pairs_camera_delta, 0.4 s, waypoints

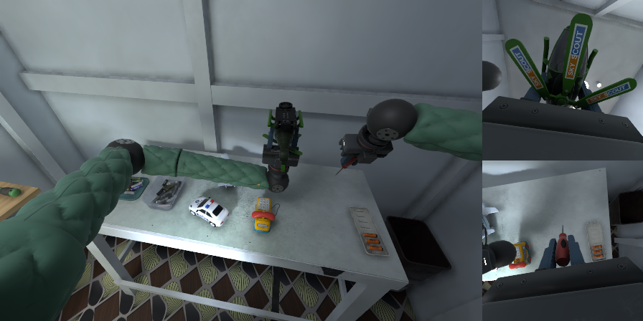R 337 2 609, 7 43 90, 99 4 -9, 22. L 124 -90 560, -1 -77 -64, -99 -9 12, 57. Base. Head 9 39. Camera 685, 0 -77 -64

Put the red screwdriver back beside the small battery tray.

R: position x=+16 y=+102 z=+30 rotation rx=+18.5 ry=+4.5 rz=+1.9 grip=-21 | L: position x=+0 y=-1 z=-1 rotation rx=+0.0 ry=+0.0 rz=+0.0 grip=-10 | base forward=+0 left=+0 turn_left=+0.0 | head pan=+0.0 tilt=-0.1
